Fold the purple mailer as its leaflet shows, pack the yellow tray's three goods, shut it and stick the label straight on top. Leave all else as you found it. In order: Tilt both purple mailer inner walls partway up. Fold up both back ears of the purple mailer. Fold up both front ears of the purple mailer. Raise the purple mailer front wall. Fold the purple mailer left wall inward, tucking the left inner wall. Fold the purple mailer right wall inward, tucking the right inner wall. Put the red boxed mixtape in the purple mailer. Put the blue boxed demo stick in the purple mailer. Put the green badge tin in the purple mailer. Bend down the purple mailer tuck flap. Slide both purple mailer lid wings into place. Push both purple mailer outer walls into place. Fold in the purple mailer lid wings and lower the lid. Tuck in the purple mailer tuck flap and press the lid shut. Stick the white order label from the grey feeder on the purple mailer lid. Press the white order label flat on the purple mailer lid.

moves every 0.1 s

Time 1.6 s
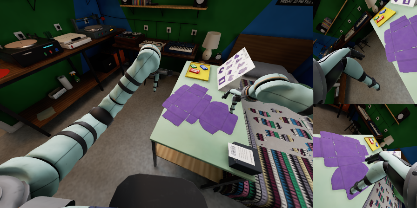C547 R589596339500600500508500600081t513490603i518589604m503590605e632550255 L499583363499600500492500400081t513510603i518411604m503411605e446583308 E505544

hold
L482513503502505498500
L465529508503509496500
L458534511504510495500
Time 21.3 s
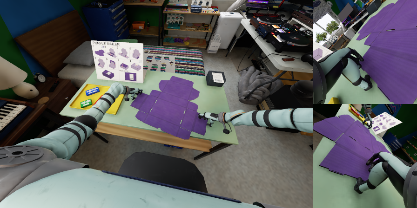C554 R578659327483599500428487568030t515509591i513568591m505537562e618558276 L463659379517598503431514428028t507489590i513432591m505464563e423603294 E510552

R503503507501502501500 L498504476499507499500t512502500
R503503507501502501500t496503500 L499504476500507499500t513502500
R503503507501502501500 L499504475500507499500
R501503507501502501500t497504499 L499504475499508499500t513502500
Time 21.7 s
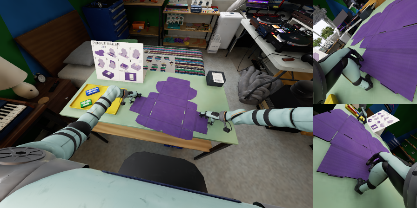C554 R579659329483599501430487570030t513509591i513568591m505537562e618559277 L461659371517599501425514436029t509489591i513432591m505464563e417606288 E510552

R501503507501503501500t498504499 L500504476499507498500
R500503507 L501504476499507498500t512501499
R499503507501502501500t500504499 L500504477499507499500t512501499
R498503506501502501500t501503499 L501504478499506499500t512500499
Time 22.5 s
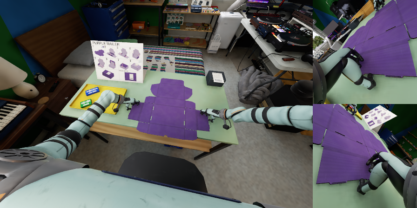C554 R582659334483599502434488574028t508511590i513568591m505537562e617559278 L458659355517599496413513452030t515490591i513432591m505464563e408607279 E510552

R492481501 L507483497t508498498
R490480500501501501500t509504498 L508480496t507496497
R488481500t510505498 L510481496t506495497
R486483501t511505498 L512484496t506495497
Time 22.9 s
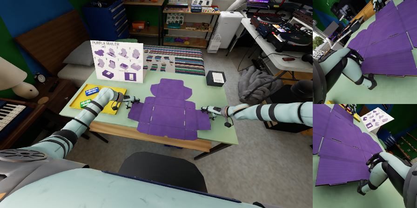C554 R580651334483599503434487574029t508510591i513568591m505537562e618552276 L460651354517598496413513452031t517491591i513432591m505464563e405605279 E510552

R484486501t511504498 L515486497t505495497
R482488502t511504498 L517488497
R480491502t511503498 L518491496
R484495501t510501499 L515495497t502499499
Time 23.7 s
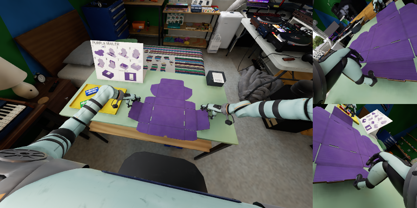C555 R579647334482598502434487574026t520514589i513568591m505537562e619549276 L460647354518598496414514452026t519487590i513432591m505464563e404604279 E510552

R517505496t495497501 L484505501t494502501
R505500497t493498501 L494501499
R500499498t493500500 Lt496501500
Rt496500500
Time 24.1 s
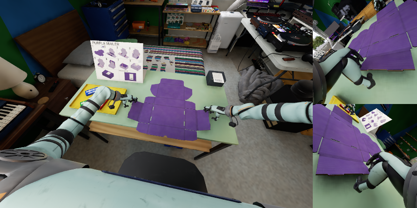C555 R584649333482598503434486574029t515511591i513568591m505537562e620550275 L456649354518598497414514452028t514489591i513432591m505464563e403604278 E510552

R499499503t498500500 L501498502
R499498521501501500500 L508498520501498499500
R498498540502502501500 L516498538501497498500
R494499548502502501500 L521499543501498499500
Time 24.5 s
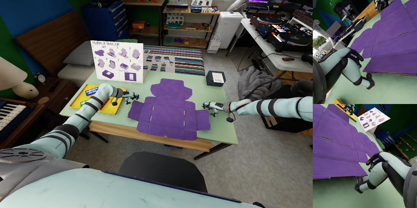C554 R583649342481598504435485575029t513511591i513568591m505537562e615552281 L460649363519598498415516450028t513489590i513432591m505464563e409603286 E510552

R489501547 L526500540
R477505539500500499500 L535505529
R467509530499499499500 L541509517500501502500
R472512519499498499500 L533512508500502502500
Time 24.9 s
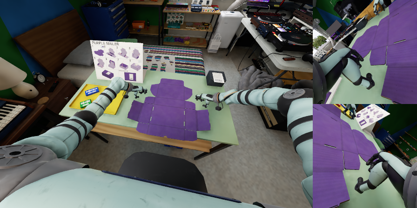C555 R574652359481598503435486575029t513511591i513568591m505537562e598560291 L474652376519598497415515450028t513489590i513432591m505464563e426599299 E510552

R482515510e477527504 L520514502
R490516504501500499500 L511515500
R494515500 L506514499500500501500
R494508499 L505508498
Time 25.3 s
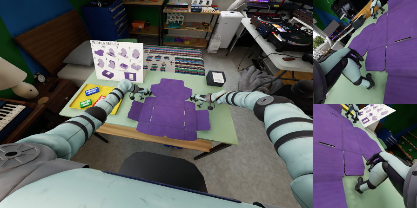C555 R569659363482598502434486574029t513511591i513568591m505537562e591570293 L480659378518598497414514451028t513489590i513432591m505464563e434598302 E510552

R493503500 L506503497
R491503501 L508503497
R491501501 L508502498
R492495500 L507495498t502501501
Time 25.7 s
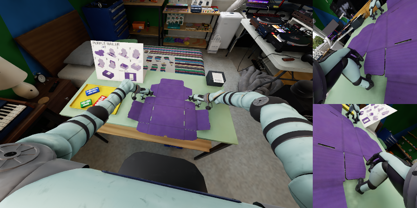C554 R567659364483599502434487574030t511510591i513568591m505537562e589570294 L482659378517599497414513451029t511489590i513432591m505464563e436598304 E510552

R493487500 L507488498
R492480500500501501500t504502499 L507481498t505499500
R491478499499502502500t505504499 L507479496500499498500t506497499
R489479499498503503500t506504498 L509479496498496497500t508496498
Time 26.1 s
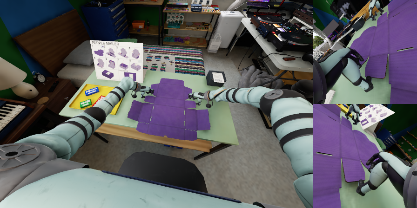C555 R565652363483598502435487575031t508508591i513568591m505537562e593562294 L484653377517598496414513451032t508492592i513432591m505464563e432598301 E510552

R487482501498505504500t508505498 L512481497496494497500t508495498
R485485502496507506500 L515485497494493496500t509495498
R483488503494509508500t509504499 L517488497493491494500
R481491504494511510500 L519492498491489493500t509497499
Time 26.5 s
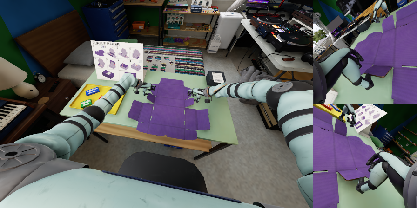C554 R561645365477597499442487580027t511512590i513568591m505537562e593556296 L488645377522597492419513443028t510488590i513432591m505464563e432597303 E510552

R480495504493513511500t507501499 L521495498490487492500
R479498505493513512500t505498500 L522499497490486491500t505501500
R479501504495513512500t502497501 L521502496490486490500t502503500
R479502503496514512500t501496501 L521502496491486490500t502504501
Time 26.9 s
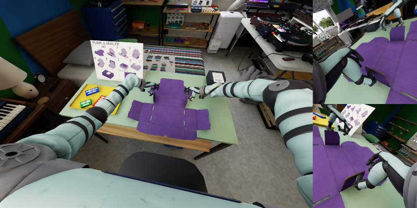C555 R551643367459591495462488592026t518514590i513568591m505537562e591557296 L498643376538591482435512425026t518486590i513432591m505464563e435599301 E510552

R479502503496514512500t500496501 L522501495493487490500t501503500
R478507502497513512500t500497500 L522507493494487490500t500503500
R478513502497513511500t499498500 L522513494494487490500t499502500
R480520502498512510500t498499500 L519519496494488492500t498502500
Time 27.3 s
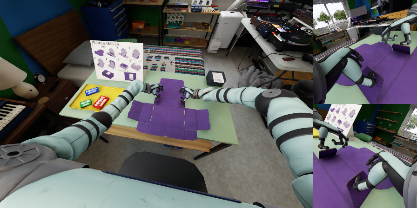C555 R541646369443582500484489598029t518511591i513568591m505537562e589565295 L508646374554582482453512413029t519489590i513432591m505464563e440603298 E510552

R485523502499510508500t497499500 L515523497496490493500t497502500
R490523501500508506500t497499500 L511522498498493495500t496501500
R494517500500506504500t496500500 L505516498498494497500t495501500
R503495499t496500499 L496494499t495500499
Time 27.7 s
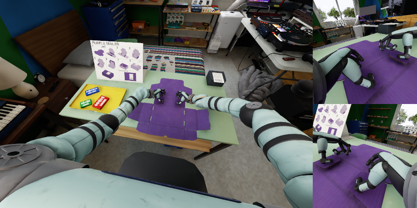C555 R536655370436576506497490599030t515510591i513568591m505537562e584578292 L513656374563576484465510407030t515490591i513432591m505464563e447605296 E510552

R512475496501501498500 L487474501501499501500
R521469494501499495500t498500499 L478469502503501504500t497499499
R528474493501498493500t499500500 L472475502504503507500
R531482493501497491500t501500500 L468482504504503508500t501500500
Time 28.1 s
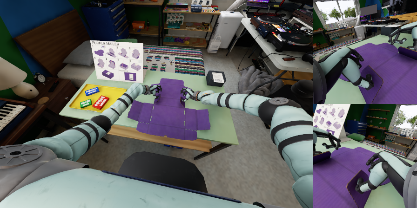C555 R545645369441580507496489599029t512511590i513568591m505537562e596568291 L504645375558580487463511408029t511489590i513432591m505464563e436605295 E510552

R532489492501495490500 L467489505505504509500t502500500
R529493493502494488500 L470493504506506511500
R524494494502493487500 L475494503506506511500
R514496495501495491500 L485496501504504507500
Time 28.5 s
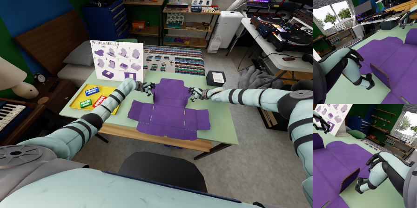C555 R557642367453588505487487598029t513511591i513568591m505537562e601559290 L492642377546588490456512411029t512489590i513432591m505464563e428603296 E510552

hold
hold
hold
hold
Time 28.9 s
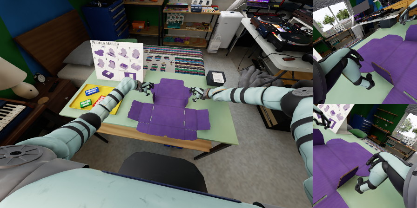C555 R559642366458590504484488598029t513511591i513568591m505537562e602557290 L490642377542590491453513412029t513489590i513432591m505464563e427602296 E510552

R502500478501495496500 L490498480502504503500
R504501457502490493500 L480499461505509506500e471512473
R504500448503487492500 L478500452506511507500e468512469
R502501448503486493500 L480501451505512507500e469507470
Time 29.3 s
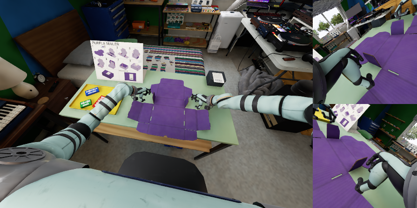C555 R561643349467594502468487594029t513511591i513568591m505537562e613557281 L482643362533594493442514420029t513489590i513432591m505464563e417606286 E510552

R499505449503485493500 L483504452505514506500
R497507450504485493500 L485506453505515505500
R497507450504485493500 L486507452505516506500
R497507450503485493500 L487507451506516506500
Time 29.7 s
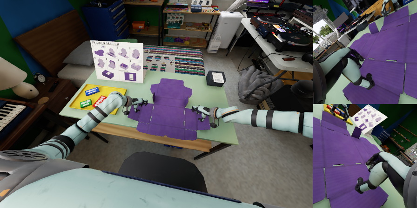C555 R561646328477597502447486584029t513511591i513568591m505537562e622560269 L475646341522597495424514436029t513489590i513432591m505464563e404607273 E510552

R498513452503485494500 L486513453505515504500e480500469
R499519456503487496500 L486519457503513503500
R499520470501492498500 L491520470502509502500
R498518486500496499500 L496519485501504501500
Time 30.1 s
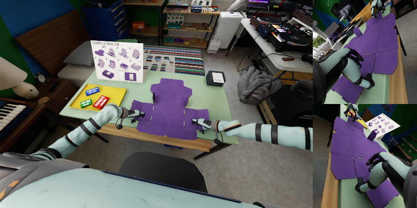C554 R561654313482598502434486574029t513511591i513568591m505537562e626565262 L471654326518598498415514450029t513489590i513432591m505464563e397607262 E510552

R497517495 L500518494
R497515499 L502516498500501500500
R495508500 L505509498
R493502500 L507502497
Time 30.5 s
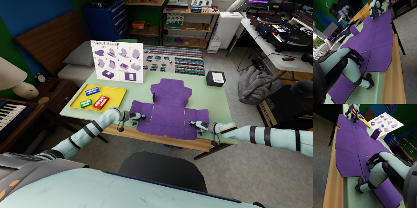C554 R559659313483598502433487573028t512511590i513568591m505537562e625569262 L472659326517598498414514451028t512489590i513432591m505464563e399609260 E510552

R491502501t501500500 L508502498
R491501502 L508500499t502501500
R493494501 L507494499
R493487501 L507487499t504499500
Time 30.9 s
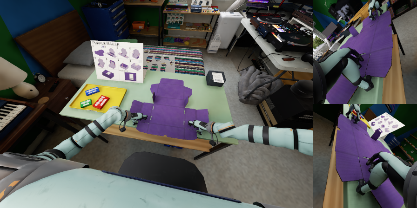C554 R557658313484599502433488573031t510509591i513568591m505537562e624569263 L474658325517599497414513451031t509491591i513432591m505464563e400610261 E510552

R492481501500501502500t505502499 L507480499499499499500t505498500
R491479500500502502500t506504499 L508478497499498498500t507496499
R489480501499503503500t508505499 L510480497498496498500e504502500
R487482502497505504500t509505498 L512483498497494497500t508495498
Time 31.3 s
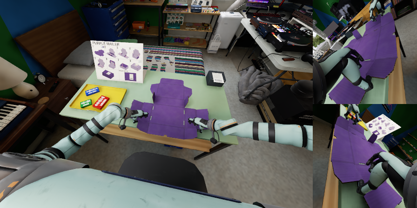C554 R555650313482598501435487575031t508508591i513568591m505537562e625564263 L476650325517598496415513449031t508491591i513432591m505464563e400609262 E510552

R485484503496507506500t509505498 L514485498495493495500t509495498
R483487504495509508500t509505498 L516487498492491494500
R480490505494512510500t510504498 L519491498491488493500t510496499
R479494505493514511500t508502499 L521494499490486491500t508499499
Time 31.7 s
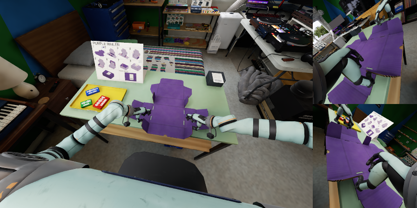C554 R550643315472596497446487583025t515515589i513568591m505537562e625563265 L482643325525596489423513437025t514486589i513432591m505464563e402610264 E510552

R479498505494514512500 L521498498490486490500
R479500504495514512500t502497501 L521500497491486490500t503503501
R479500503496514512500t499497501 L521501497492486490500t500503501
R478502502496514512500t498497501 L521502496493486490500t499503501
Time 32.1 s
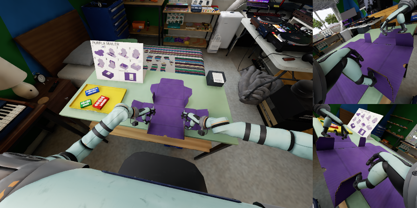C555 R539643317453588495469488594026t518513590i513568591m505537562e623575260 L493643323544588482442512419027t519487590i513432591m505464563e410616259 E510552

R478508503497514512500t497497501 L522507495493487490500t497503501
R478514503498513512500t499497501 L522513496494487491500t497502500e530515478
R480520503498512510500t498498500 L519520497495488492500t498502500
R484523503499510508500t497498500 L515524498496490493500t497501500
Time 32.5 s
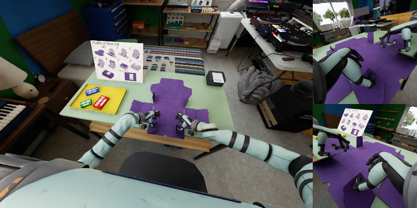C554 R529650319439579501488490599029t516510591i513568591m505537562e616593254 L502650323559579483460511409029t516489591i513432591m505464563e422622251 E510552

R489522502500508506500t497499500 L510522498498493494500t497501500
R494516500500506504500t497499500 L505516498499494496500
R502495499500504501500t498500500e501502494 L496495500500496499500t498500500
R512475497501501498500t498500500 L487475501501499502500t498500500
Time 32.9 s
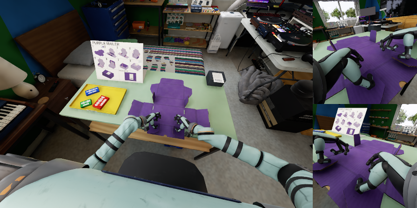C554 R529652319436577506496490599030t513510591i513568591m505537562e611601249 L503652322563577487467511406029t513490591i513432591m505464563e426623247 E510552

R521471496501499496500 L479471502502501504500
R527475495501498494500t499501500 L472475504503502506500
R531482494501498492500t500501500 L468482505503503507500t501499500
R534488494501498492500t501501500 L465487505503503507500t501499500e474490504
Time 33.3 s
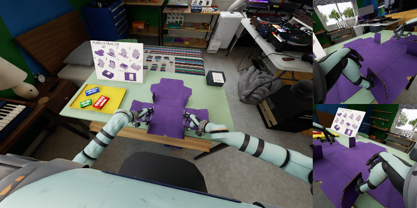C554 R542643317444583506493489599029t512511591i513568591m505537562e621588248 L490643324555583488463512408029t512490591i513432591m505464563e416620249 E510552

R535489494 L464488505502501504500
R532488493 L467488504
R520492495 L479492502
hold
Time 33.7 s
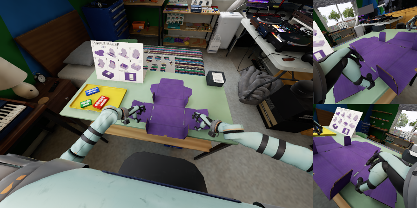C554 R553640315446584505492488599029t513511591i513568591m505537562e629578244 L479639326553584489462512408028t513489591i513432591m505464563e407616249 E510552

R500499500
hold
hold
Lt501503504i500494503m500499504
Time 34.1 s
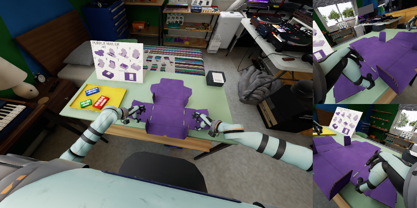C554 R553640315446584505492488599029t513511591i513568591m505537562e628577244 L479639326553584489462512408029t513489591i513432591m505464563e406615249 E510552

Lt501514509i500481504m499491518
Lt501526508i503467501m498462534
Lt500535499i504467497m498434526
Lt499530491i505478495m499433510
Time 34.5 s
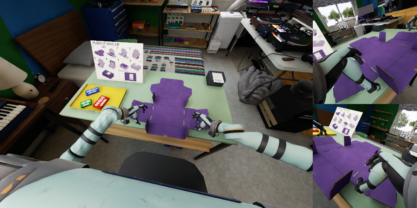C554 R553640315446584505492488599029t513511591i513568591m505537562e629577244 L479639326553584489462512408081t514512600i515402595m503434596e406615249 E510552

Li503488495m500455495
Lt499508493
Lt499503496
hold
Rt501497503i500506502m500501504 Li500499500
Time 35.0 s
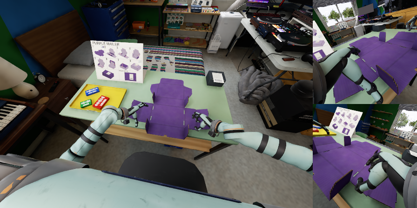C554 R553640315446584505492488599029t513511591i513568591m505537562e629577244 L479639326553584489462512408081t513531589i518391590m503389591e406615249 E510552

Rt501486509i500519505m499509519
Rt501474508i503533501m498538534
Rt500465499i504533497m498566526
Rt499470491i505522495m499566510
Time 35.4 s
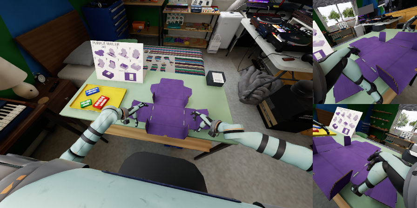C554 R553640315446584505492488599081t514488600i515598595m503566596e628577244 L479639326553584489462512408081t513531589i518390590m503389591e406615249 E510552

Ri503513495
hold
Rt499497496
R500498501t500502501i500497502m500498502 L500498500501501501500t500498503i500504503m500503502
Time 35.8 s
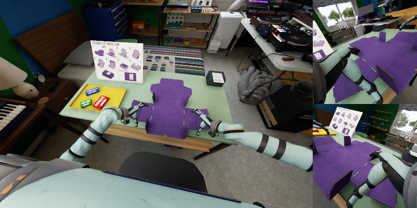C554 R553640315446584505492488599081t513469590i518610590m503610591e629577244 L479639326553584489462512408081t513531589i518390590m503389591e406615249 E510552

R502497508496503506500t500508507i500491507m500491507 L505496504503506503500t500492507i500510507m500509507
R503496515492505512500t500511509i500487509m500489509 L510494508506511506500t500489509i500513509m500512509
R504496519490506514500t500510508i500488509m500488509 L512493510507513507500t500490508i500512509m500512509
R504495519490507514500t500507505i500488508m500488508 L512493510507513507500t500493505i500511507m500512508
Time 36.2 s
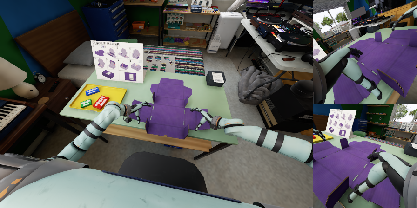C554 R554639320436577502498496600081t513477596i518601597m503601598e628574250 L482638329546588489451514414081t512524596i518400597m503398598e406614258 E510552

R504494519490507514500t500504502i500489506m500487505 L512493509507513507500t500496503i500511507m500512506
R504494518491507514500t500504502i500493504m500494503 L512492508507513507500t500496502i500513505m500513504
R504495518491507514500t500505502i500494502m500495501 L512492508507513507500t500494503i500508503m500506502
R503495518490507514500t500508504 L512492509507513507500t500492503i500502501m500504500
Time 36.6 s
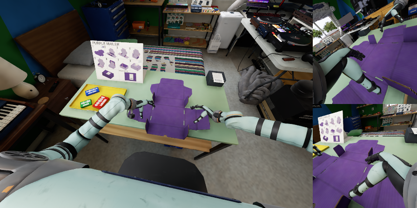C554 R555636329419559498508514599081t513484601i518589604m503589605e626567260 L488636333532594490431516429081t512516601i518415605m503414605e407611270 E510552

R504495519490507514500t500507503i500498501 L511493509507513507500t500491504i500502501m500503500
R504496519491506514500t500505501i500495502m500496501e488487525 L513494509507513507500t500494502i500502500e511494524
R503495518491506513500t500499500i500500501m500499500e488492522 L517497507506513508500e516496523
R503496518490507513500t500502501i500497501m500498501e486494521 L523500504506513507500t500498501
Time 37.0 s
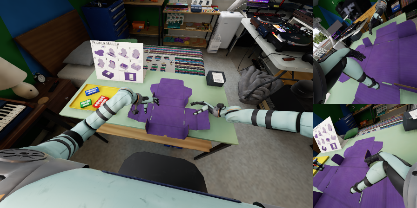C555 R556634338408540499513531594081t513491603i517585606m503586605e621560271 L494634338519598495417514446079t512508604i518417605m503416605e412608280 E510552

R502500524491507512500t500510502i500494501m500497500 L529504502506513507500t500497501
R501505531491507510500t500519503i500489502m500494500 L533508501506513507500
R500510539491507508500t500520503 L534510501506514507500
R499514545491508506500t500493499i500509498m500504500 L534510501506513507500
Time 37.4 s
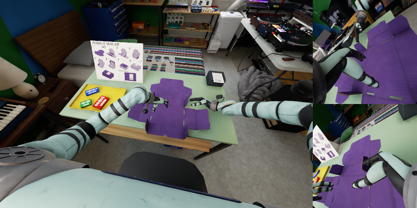C554 R557636352403524504515547587060t513504606i517573608m503581605e610562283 L507638339508600501406508466076t512505605i518417605m503416605e424607290 E510552

R498516546491508505500t500487498 L532511500506512506500
R494514541492507505500 L528515499506511506500
R482509523 L517527499504507503500
R473505504 L505535499
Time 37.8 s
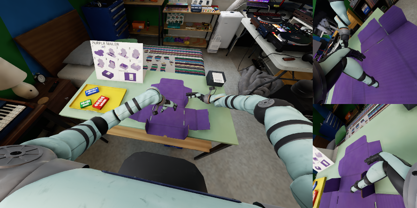C555 R555642368402518509518558580080t513493604i517585606m503587605e591572291 L518645340500600507402502481076t512505605i518417605m503416605e435607293 E510552

R480503495500502499500 L499528498
R490500493 L498515498
R496499493 L499509499
R498498493501500500500 L500508499
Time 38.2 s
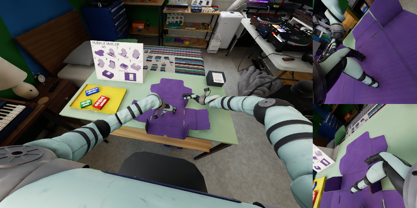C554 R548643367402518511520558579081t513492604i517586605m503587605e593571292 L519656340501600508402502481077t512506605i518417605m503417605e437609291 E510552

R498495489503500500500 L499507499
R497490484505501500500 Lt501497500
R496487482508500500500
R496486483509500500500 Lt502496500m501498501
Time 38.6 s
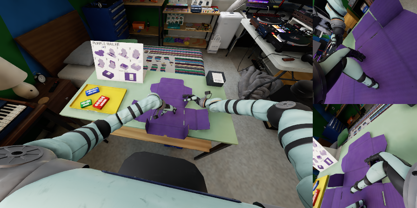C554 R547641362403518513521553582081t513492604i517586605m503588605e602570287 L519656340501600508402502481077t512507604i518417605m503418605e437609292 E510552

R495487481509500500500
R495488479509500500500m499497501 Lt502494501m501497501
R495490478507501501500m499494501 Lm500497501
R495493477504501502500m498493501 Lt501494501
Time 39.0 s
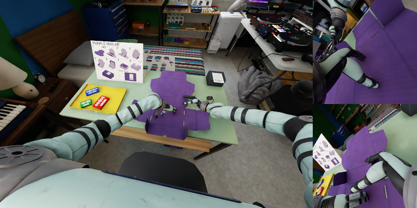C554 R545635354403516517522539589081t513492604i517586605m505592604e612575276 L519656340501600508402502482078t513507604i518417605m505417605e437609292 E510552

R495496477502500502500m498492501e513510480 Lt501493501
R495499476501500502500e510511480 Lt501493502m499498501
R495503476501501502500m496493502e508515478 Lt501493502
R495505476501501502500m494493502e506517477 Lt501492502m499498501
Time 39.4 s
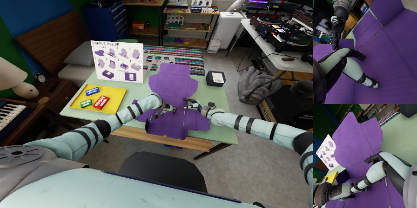C554 R544633346403515517522536591081t513492604i517586605m507589604e617580267 L519656340501600508402502482078t513507604i518417605m504417605e437608292 E510552

R496509477501501503500 Lm498498501
R497512480500501504500m493496501
R497510488m493500500 Lt502492502
R499507496m492503499 Lt503492502
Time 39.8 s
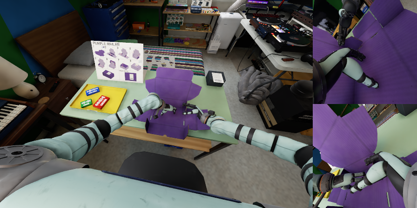C554 R542635338403511519522532592078t513492604i518586605m506579607e618586260 L519656341501600508402502482077t511506604i518417605m503416605e438609293 E510552

Rm492506499 Lt503492502
Rm493508498
Rm492510498 Lt504491501
Rm492512498 L499505501t502493500i500504500m500502500
